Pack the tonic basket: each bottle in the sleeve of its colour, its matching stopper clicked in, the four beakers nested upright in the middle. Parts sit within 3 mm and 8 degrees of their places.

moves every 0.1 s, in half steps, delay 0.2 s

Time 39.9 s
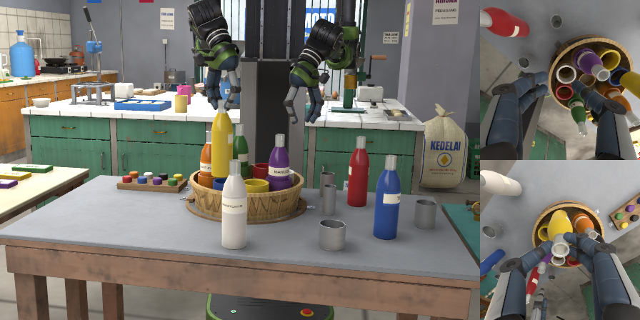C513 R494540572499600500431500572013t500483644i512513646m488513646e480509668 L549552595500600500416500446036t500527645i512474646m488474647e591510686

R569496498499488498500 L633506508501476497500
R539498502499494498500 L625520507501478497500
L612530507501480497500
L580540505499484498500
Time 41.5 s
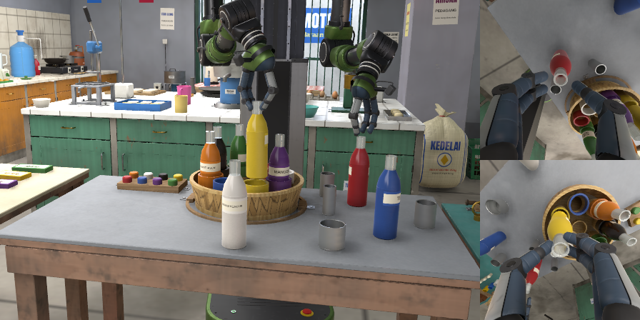C513 R514541571500600500423500563013t500483644i512513646m488513646e483508664 L589560597500600500432500427036t500527645i512474646m488474647e587509695

hold
hold
hold
R501506502 L501514502t500496500i500503500m500504500
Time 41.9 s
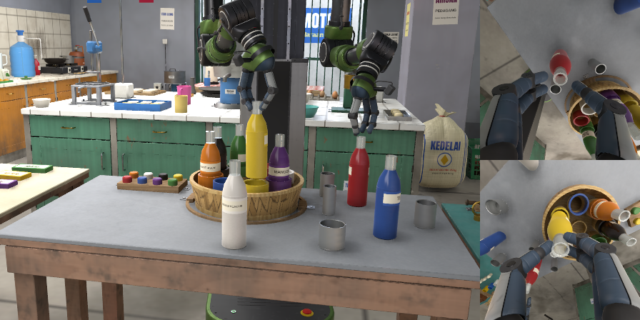C513 R514541571500600500423500563013t500483644i512513646m488513646e483508664 L589560597500600500432501427036t500527645i512474646m488474647e587509696

R501518502501500502500 L502528499i500504500m500505500
R501528502 L502538499498500501500t500495500m500505500
R501536502 L502536499t500496500i500504500m500505500
R501550502 L501530502t500496500i500504500m500505500
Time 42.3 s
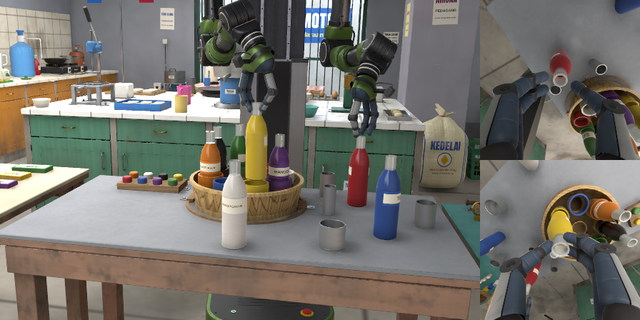C513 R514542571500600500423500563013t500483644i512513646m488513646e483508665 L589562597500600501431501427031t500525645i512476646m488476647e587509695

R501568502 L499518503t500496500i500504500m500505500
R499580503 L499508503t500496500i500504500m500505500
R499580503 Lt500501500i500504500m500505500
R499564503 Li500504501m500501500
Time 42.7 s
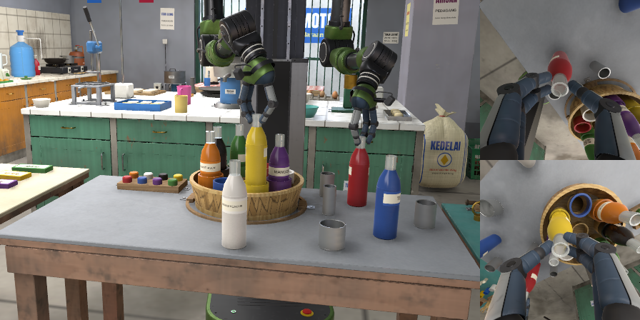C513 R514552571499600501423499563013t500483644i512513646m488513646e483508666 L589567597500600500432500427021t500520645i512481646m488482647e587509696

R499544503 Li500504501
Li500504500
Li500506500
R501498502 Li500501500m500501500
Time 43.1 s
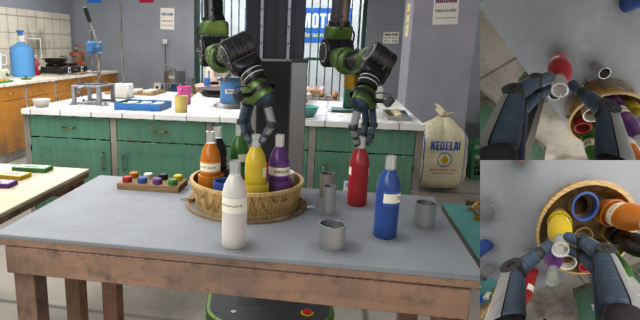C513 R514563571499600501423499563013t500483644i512513646m488513646e483508667 L589568597500600500432500427020t500521645i512484647m488484647e587509696

Lt500494498i500505498m500505498
Lt500490497i500507497m500508497
Lt500493498i500506497m500506498
R499500503t500506498i500494498m500494498 L499490503t500492497i500507497m500506498
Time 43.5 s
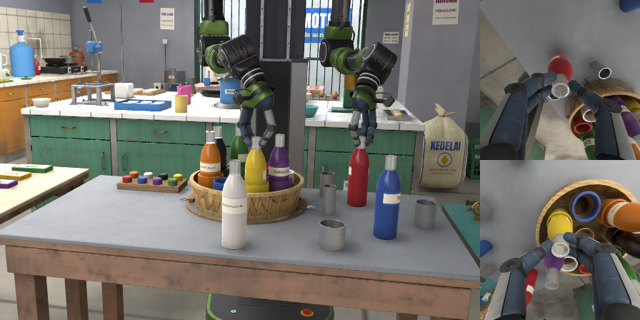C513 R514564571499600500423499563013t500483644i512513646m488513646e483508667 L589568597500600500432500427018t500520645i512487647m488485646e587509696

R499500503500502500500t500499500i500499500m500499500 L499472503500502500500t500491497i500508497m500508498
Rt500498500i500502500m500502500 L495444504500506500500t500490497m500509497
R499500503500504500500t500498500i500503500m500503500 L491412505500510500500t500489496i500509496m500510496
R499490503t500497500i500504500m500504500 L476390510500514500500t500487495i500511495m500511495
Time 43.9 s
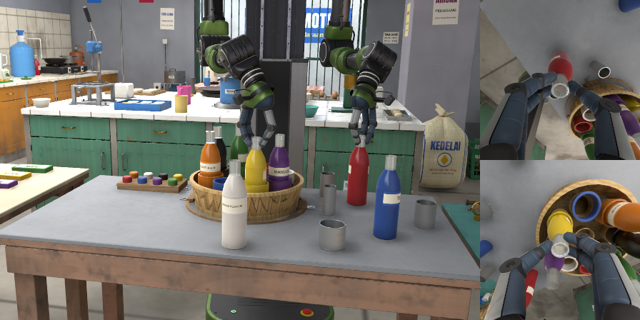C513 R514564571499600500423499564015t500481644i512514646m488514646e483508667 L589566597500600500431500427016t500519645i512487646m488485647e587509696

R499472503t500492500i500511500m500510500 L457380516500520500500t500486495i500512495m500512495
R497454492500504500500t500492501m500511500 L428394526503526501500
R492444475499508498500t500495501m500508500 L404422534503532501500i500511496
R484450446499514498500 L383454541503534501500
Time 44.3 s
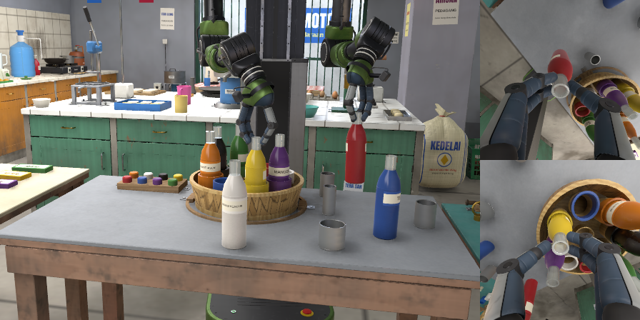C513 R514562571499600500424499565027t500476645i512521646m488520646e483508667 L584548599500600499425500434015t500519645i512488646m488486646e588509695

R473466412499522498500 L372478545500536500500
R466484385500526500500 L368492546501534502500
R463494369500530500500 L366498547501534502500
R462498365498530501500 L366500547501534502500
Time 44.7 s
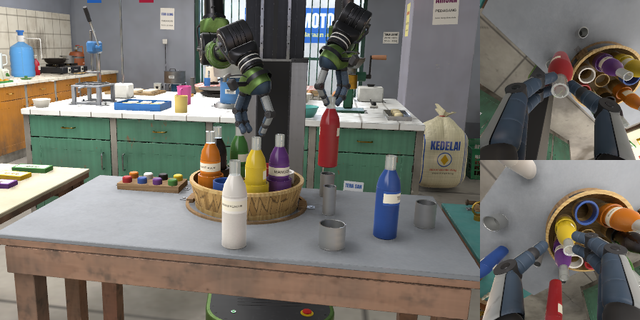C513 R511554561500600500430500572036t500473645i512526646m488526646e484507660 L565540605501600500413501450015t500519645i512488646m488486646e591509696

R462500365498532501500 L366500547501536502500
R463502369498530501500 L368500548501534502500
R465508375498530501500 L372500547501532502500
R469516394498526501500 L389500541501528502500
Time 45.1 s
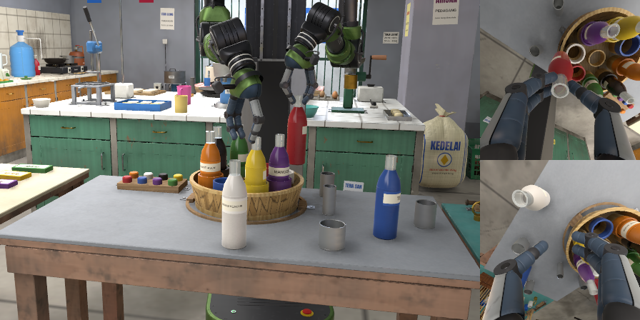C513 R505555538500600501444499583036t500473645i512526646m488526646e485500641 L543541612501600500405501468015t500519645i512488646m488486646e595509693

R477524425498520501500 L413500531501522502500
R486524458 L444498521501516504500
R495516485498506501500 L471498514
hold
